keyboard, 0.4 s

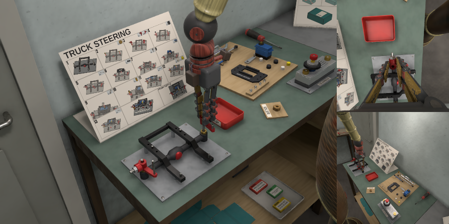R 60 639 811, 3 100 3, 61 0 -79, 22. Base. Camera 1621, -4 61 79, 100 7 0

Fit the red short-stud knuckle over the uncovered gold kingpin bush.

> d1 f10 x22
